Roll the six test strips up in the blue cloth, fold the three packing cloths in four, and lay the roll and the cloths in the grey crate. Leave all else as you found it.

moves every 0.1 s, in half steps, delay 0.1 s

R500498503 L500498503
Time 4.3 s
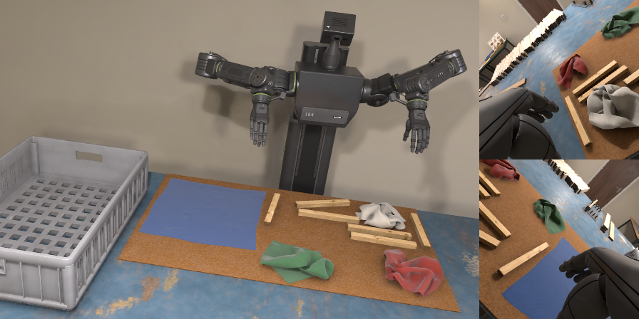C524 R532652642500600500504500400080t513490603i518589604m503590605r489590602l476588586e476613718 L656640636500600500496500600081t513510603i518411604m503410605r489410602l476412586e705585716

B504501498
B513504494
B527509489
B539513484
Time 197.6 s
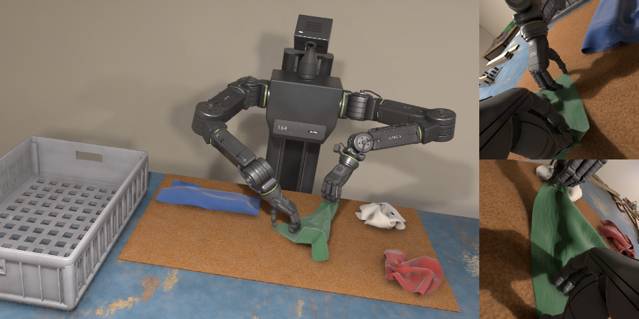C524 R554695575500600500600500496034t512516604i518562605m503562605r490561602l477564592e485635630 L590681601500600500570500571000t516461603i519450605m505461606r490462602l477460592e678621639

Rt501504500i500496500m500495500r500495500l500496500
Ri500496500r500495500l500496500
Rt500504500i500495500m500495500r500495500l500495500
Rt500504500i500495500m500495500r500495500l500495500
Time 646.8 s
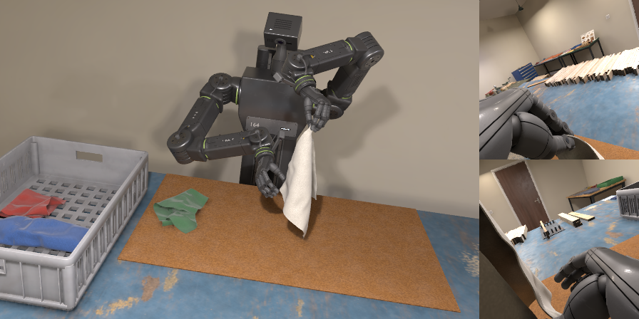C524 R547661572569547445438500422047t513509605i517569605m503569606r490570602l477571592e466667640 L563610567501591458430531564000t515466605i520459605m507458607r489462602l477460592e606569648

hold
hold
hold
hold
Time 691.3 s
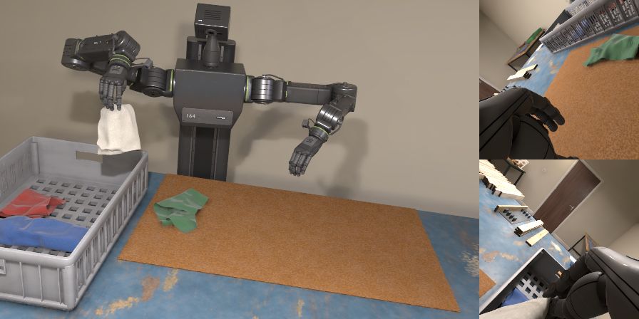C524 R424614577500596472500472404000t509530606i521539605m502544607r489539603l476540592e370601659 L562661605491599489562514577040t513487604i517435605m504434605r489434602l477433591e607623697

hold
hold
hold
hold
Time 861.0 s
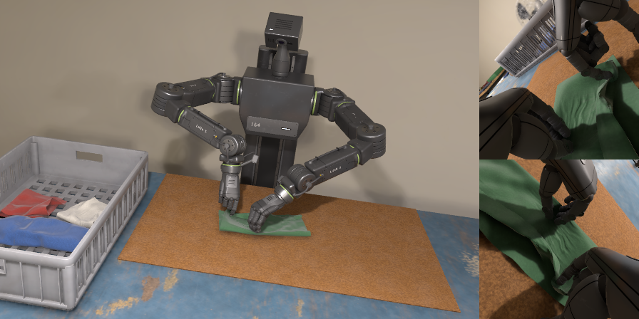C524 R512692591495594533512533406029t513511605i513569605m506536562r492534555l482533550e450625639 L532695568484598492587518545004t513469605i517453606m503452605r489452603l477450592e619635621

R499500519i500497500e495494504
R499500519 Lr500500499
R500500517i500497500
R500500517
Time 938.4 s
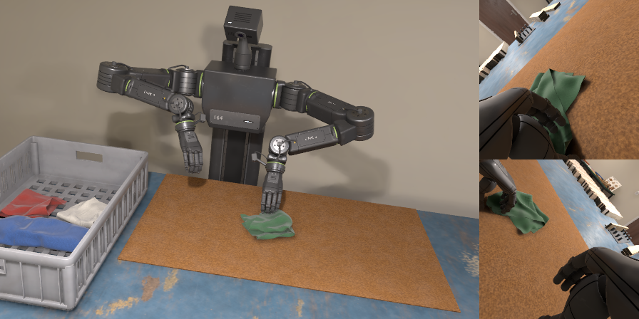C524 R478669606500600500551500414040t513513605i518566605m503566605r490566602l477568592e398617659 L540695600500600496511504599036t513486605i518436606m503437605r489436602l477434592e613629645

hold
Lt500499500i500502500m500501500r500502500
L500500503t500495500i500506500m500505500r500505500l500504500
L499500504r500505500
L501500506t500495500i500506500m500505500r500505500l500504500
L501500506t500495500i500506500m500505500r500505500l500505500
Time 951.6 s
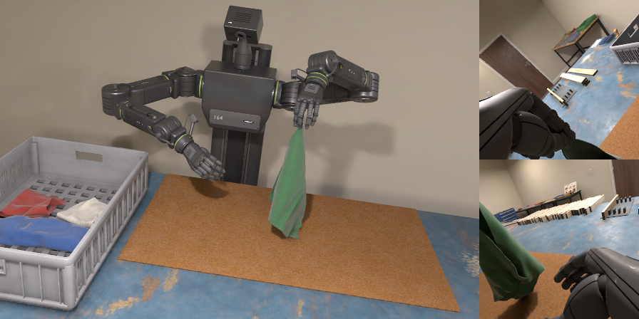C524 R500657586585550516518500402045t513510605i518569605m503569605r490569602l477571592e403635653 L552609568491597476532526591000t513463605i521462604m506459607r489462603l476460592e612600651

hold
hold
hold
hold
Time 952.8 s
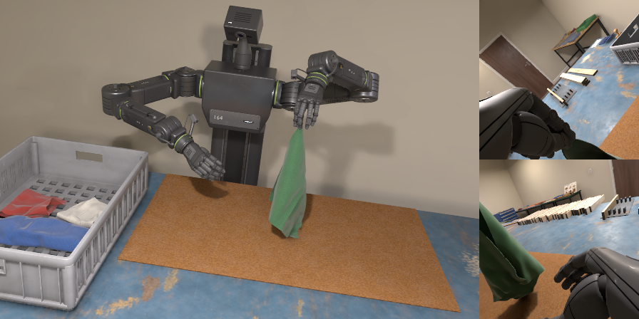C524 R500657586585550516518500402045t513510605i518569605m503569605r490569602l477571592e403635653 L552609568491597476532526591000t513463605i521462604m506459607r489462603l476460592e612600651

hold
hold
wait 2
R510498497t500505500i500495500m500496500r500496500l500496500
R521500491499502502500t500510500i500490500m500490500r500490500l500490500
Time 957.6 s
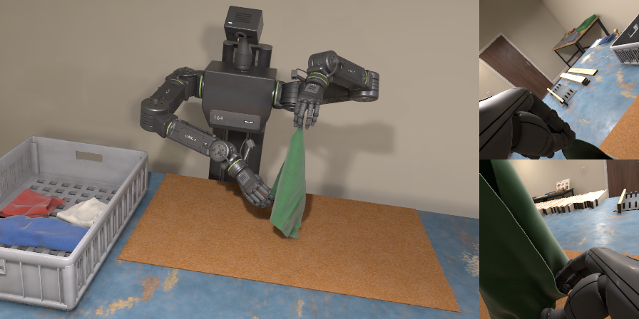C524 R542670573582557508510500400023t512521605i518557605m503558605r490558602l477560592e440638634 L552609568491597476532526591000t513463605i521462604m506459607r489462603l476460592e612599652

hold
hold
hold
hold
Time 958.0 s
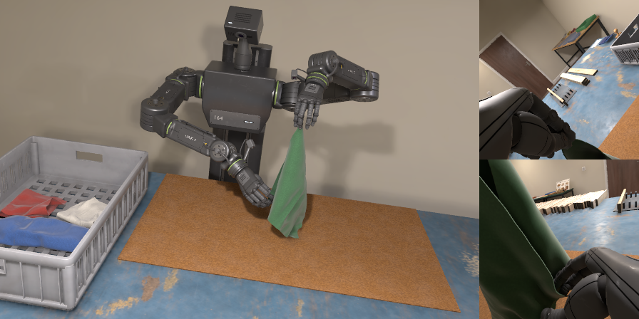C524 R541670573582557508510500400023t512521605i518557605m503558605r490558602l477560592e440638634 L552609568491597476532526591000t513463605i521462604m506459607r489462603l476460592e612599652

hold
Rt500504500i500498500m500497500r500497500l500497500
R500500503t500506500i500497500m500495500r500495500l500495500
R502500501i500497500m500495500r500495500l500495500
R503502500t500505500i500497500m500495500r500495500l500495500
Rt500505500i500497500m500495500r500495500l500495500
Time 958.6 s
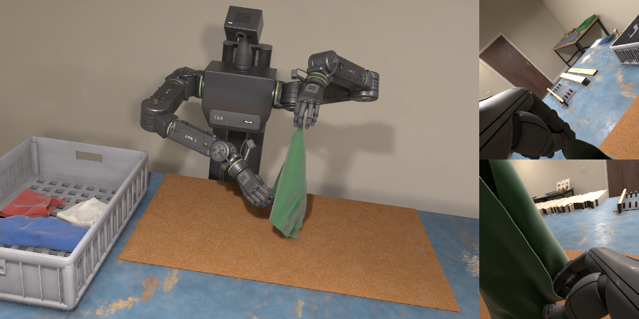C524 R542670573582557508510500400014t513527605i518554605m503553605r490554602l477555592e441638634 L552609568491597476532526591000t513463605i521462604m506459607r489462603l476460592e612599652

R500500500t500505500i500497500m500495500r500495500l500495500
Rt500505500i500496501m500495500r500495500l500494500
Rt500505500m500495500r500495500l500494500
Rt500505500i500495500m500495500r500495500l500494500
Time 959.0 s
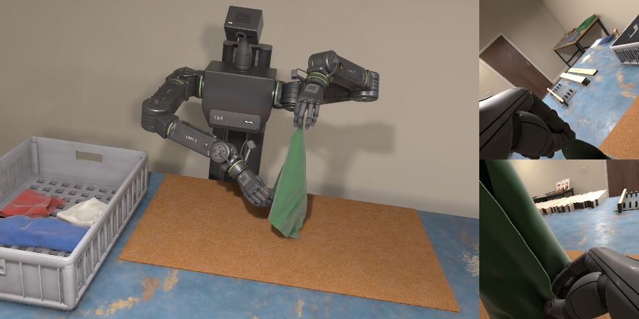C524 R542671573582557508510500400003t513532605i518551606m503547605r490547602l476549592e441638634 L552609568491597476532526591000t513463605i521462604m506459607r489462603l476460592e612599652

Rt500505500i500493500m500494500r500495500l500494500
Rt500506500i500493500m500494500r500495500l501494500
Rt500507499i500492498m500494499r500495500
Rt500507498i499494498m501497498
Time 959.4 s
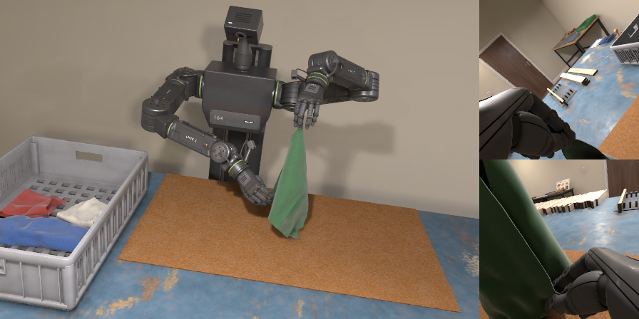C524 R542671573582557508510500400000t512533606i518546607m503542607r490541602l476541592e441638634 L552609568491597476532526591000t513463605i521462604m506459607r489462603l476460592e612599652

Rt501513496i499492497m501495497
Rt502518494i499490496m501494497
Rr500499500
hold
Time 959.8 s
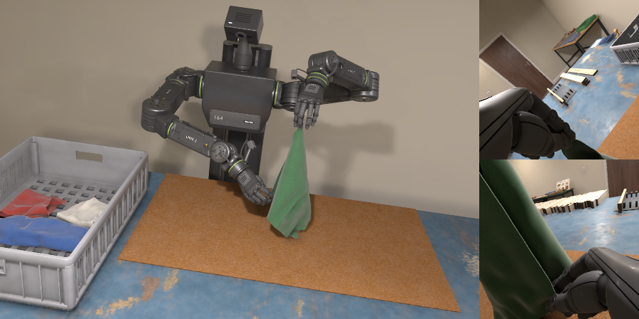C524 R542671573582557508510500400000t511534606i519544606m503542607r490539602l477540592e441638634 L552609568491597476532526591000t513463605i521462604m506459607r489462603l476460592e612599652

hold
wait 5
Rt503523491i498488495m501492496
Rt504528488i497485494m501490495
R498498503t504528488
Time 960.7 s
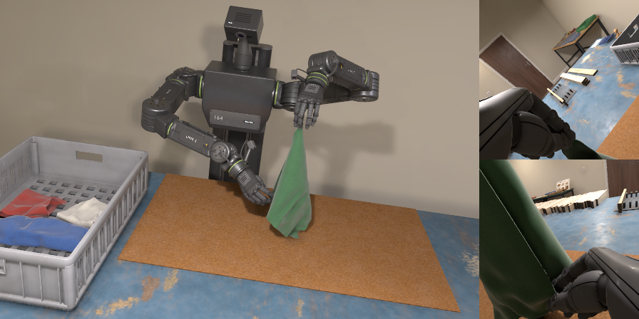C524 R542671573582557508510500400000t511535606i520543606m503541607r490538602l477540592e441638634 L552609568491597476532526591000t513463605i521462604m506459607r489462603l476460592e612599652

R490494503
R482490504500502500500t505527488i495487494
R475488504
R470486504
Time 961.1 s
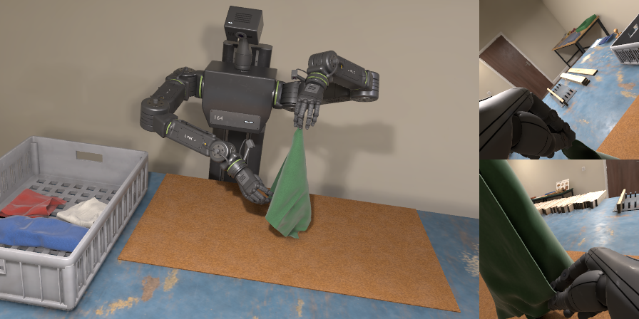C524 R541670573582557508509500400000t510537605i520541605m501541607r490538602l477540592e440637634 L553609568491597476532526591000t513463605i521462604m506459607r489462603l476460592e612599652

R469486505500502500500
R469486505
R469486505500502500500
R469484505e477488505
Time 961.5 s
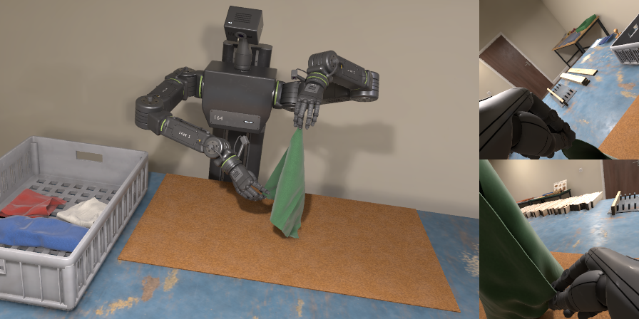C524 R536668573582557507508500400000t510537605i519542605m501541607r490538602l477540592e436637635 L552609568491597476532526591000t513463605i521462604m506459607r489462603l476460592e612599652

R469484505500502500500e477484505
R469484505
R475488504500502500500
R478488504
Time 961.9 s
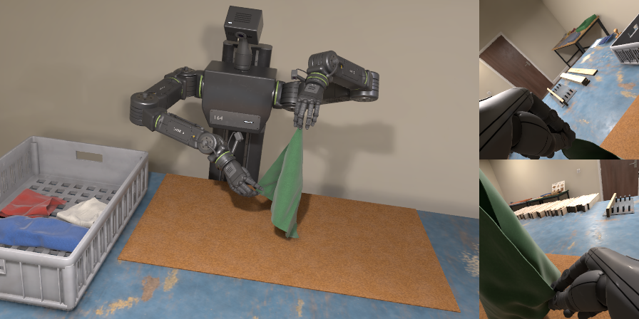C524 R531665573582557506507500400000t510537605i519542605m501541607r490538602l477540592e431634636 L552609568491597476532526591000t513463605i521462604m506459607r489462603l476460592e612599652

hold
hold
hold
hold
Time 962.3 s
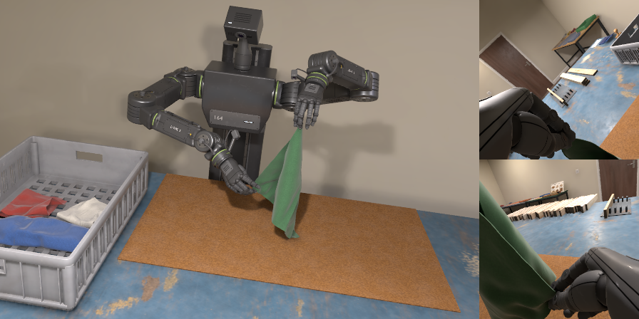C524 R529664573582557505506500400000t510537605i519542605m501541607r490538602l477540592e429633637 L552609568491597476532526591000t513463605i521462604m506459607r489462603l476460592e612599652

hold
hold
hold
hold
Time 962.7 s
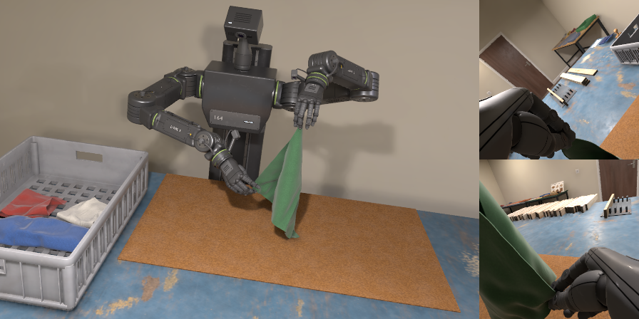C524 R529664573582557505506500400000t510537605i519542605m501541607r490538602l477540592e429633637 L552609568491597476532526591000t513463605i521462604m506459607r489462603l476460592e612599652

hold
hold
hold
hold
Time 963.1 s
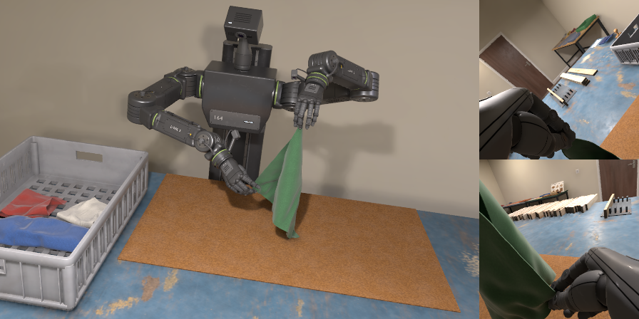C524 R529664573582557505506500400000t510537605i519542605m501541607r490538602l477540592e429633637 L552609568491597476532526591000t513463605i521462604m506459607r489462603l476460592e612599652

hold
R492494501497500505500 L499500502
R483486500495500511500 L501500498
R471478496492498519500 L501502496498502499500
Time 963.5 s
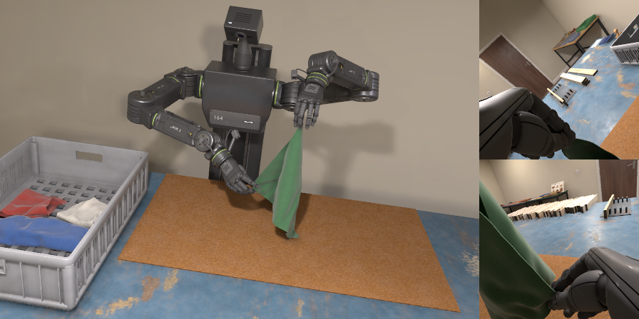C524 R528664573581559505506500400000t510537605i519542605m501541607r490538602l477540592e429633637 L552609568491597476532526591000t513463605i521462604m506459607r489462603l476460592e612599652

R465472495493498524500 L502504494
R461468492490496527500 L503508492
R459466493491496530500 L504510491
R460464491489498529500e495444507 L504510488499502502500
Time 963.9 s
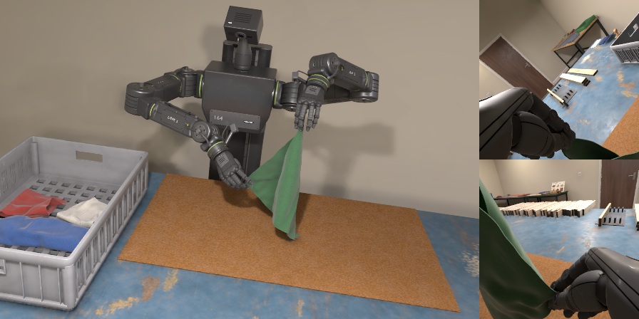C524 R522660572572570503508496400000t510537605i519542605m501541607r490538602l477540592e427627637 L553610566491597475533526591000t513463605i521462604m506459607r489462603l476460592e612600651

R460464491489498529500e498448506 L504510488
R461462492489498529500 L505510486497502500500
R461462492489498529500 L508512486497502500500
R461460492489498529500 L506512485
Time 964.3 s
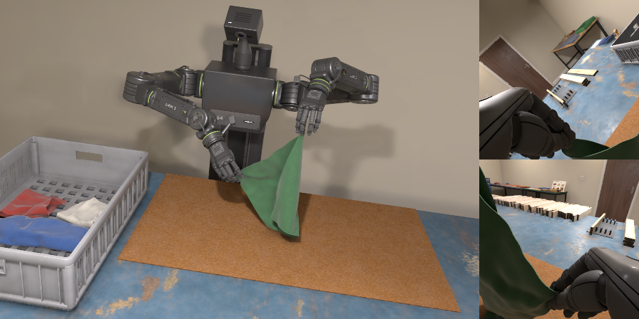C524 R515654570558581499511491401000t509537605i519542605m501541607r490538602l477540592e426617639 L554612564491596475534527590000t513463605i521462604m506459607r489462603l476460592e612601651

R464458492489498529500 L505512486
R465454490486498530500 L505512486498502499500
R468452490486498530500 L505512486
R471448489486500530500 L505510486497502500500
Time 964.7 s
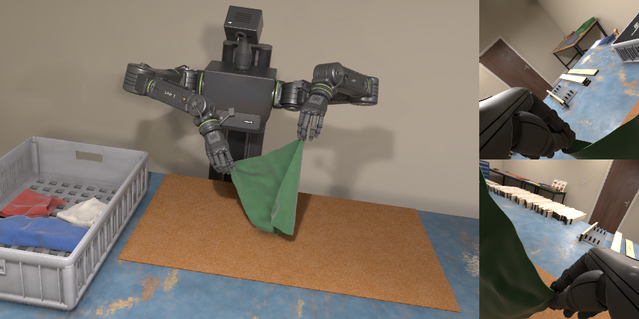C524 R508647568544590494514486402000t509538605i519542605m501541607r490538602l477540592e426611640 L555615561490596474535528590000t513463605i521462604m506459607r489462603l476460592e612602650

R473446490488500528500 L504508488
R475442490486500527500 L505508489499502502500
R478440489484500526500e519458508 L504508491
R482438487485500524500 L503508492
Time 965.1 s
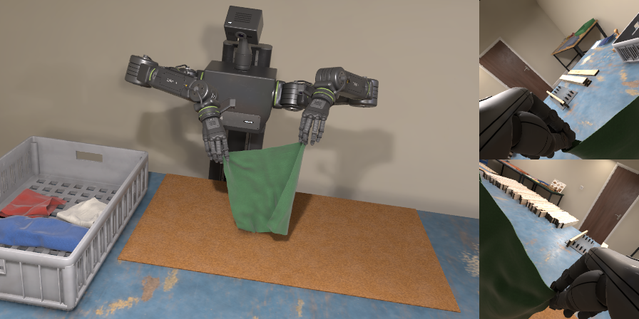C524 R503638565528595486517481403000t509538605i519542605m501541607r490538602l477540592e427604642 L556617558489596474535529589000t513463605i521462604m506459607r489462603l476460592e612604649

R485438487485500524500 L503506492498502499500
R489438487485500521500 L502506494
R492440487486500520500 L502504494
R495446489487500515500 L501504496
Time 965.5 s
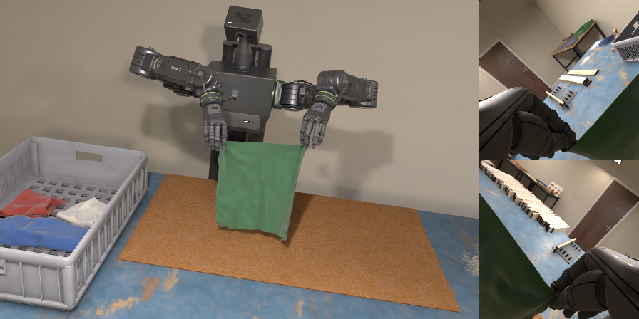C524 R501628562515596478520475405000t509538605i519542605m501541607r490538602l477540592e431598643 L557618556489596473536529589000t513463605i521462604m506459607r489462603l476460592e611605648

R496452492489500512500 L502502497
R496464495491500509500 L501502498
R495472497495500507500
R497484498 L497500500
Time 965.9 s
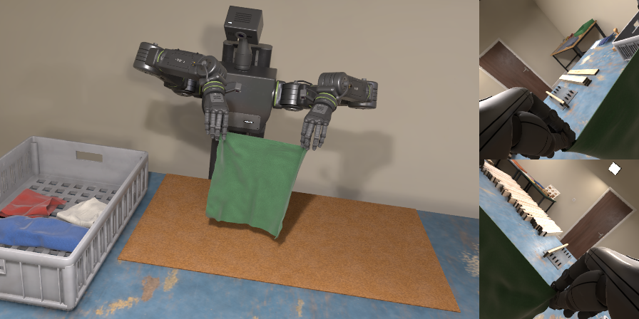C524 R500620560508596472522471407000t509538605i519542605m501541607r490538602l477540592e434594644 L558619555489596473536529589000t513463605i521462604m506459607r489462603l476460592e611605648

R497492500499500502500
hold
hold
hold
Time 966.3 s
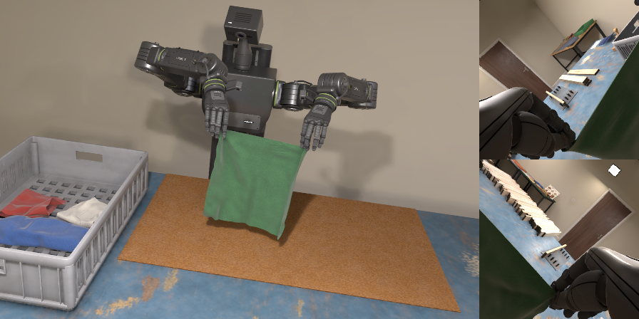C524 R500619560507596472522471407000t509538605i519542605m501541607r490538602l477540592e435593644 L558619555489596473536529589000t513463605i521462604m506459607r489462603l476460592e611605647

hold
hold
R495498504
hold
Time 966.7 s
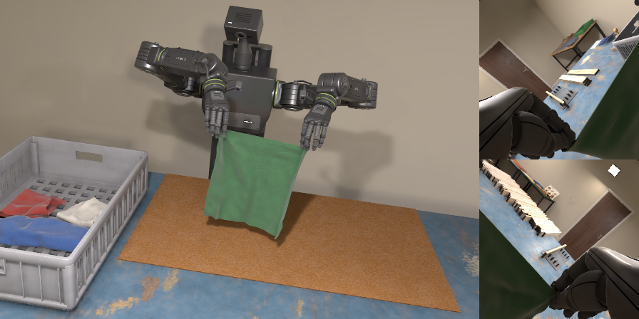C524 R500619560507596472522471407000t509538605i519542605m501541607r490538602l477540592e435593644 L558619555489596473536529589000t513463605i521462604m506459607r489462603l476460592e611605647

hold
hold
hold
hold
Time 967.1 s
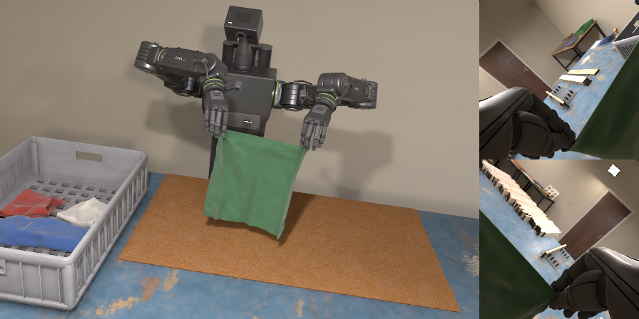C524 R500619560507596472522471407000t509538605i519542605m501541607r490538602l477540592e435593644 L558619555489596473536529589000t513463605i521462604m506459607r489462603l476460592e611605647

hold
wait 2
R498512503 L499510504499502502500
R498524506500498500500e494506498 L500524507
R497542510500496500500e487510498 L500540510500504500500
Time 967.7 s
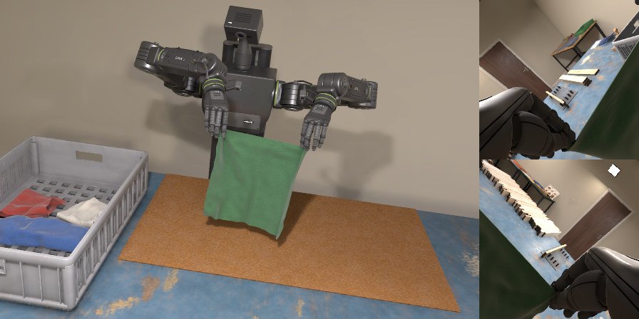C524 R500619560507596472522471407000t509538605i519542605m501541607r490538602l477540592e434593644 L558619555489596473537529588000t513463605i521462604m506459607r489462603l476460592e611605647

R498550516500494500500 L501550516500506500500
R500554527 L500554527501506498500
R501552537502496501500 L501552537
R501546547 L501546547504502498500
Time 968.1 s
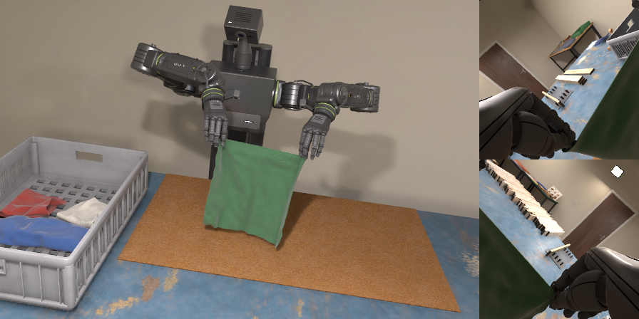C524 R500627562507596472525471407000t509538605i519542605m501541607r490538602l477540592e431595644 L558627557488596473539529587000t513462605i521462604m506459607r489462603l476460592e615609649

R502542553504498501500 L502542553
R502540556504500501500 L502538556506500499500e525512527
R502538556507500500500e485500507 L502538556507500497500e524508529
R501538554506500502500e487498508 L502536556507500497500
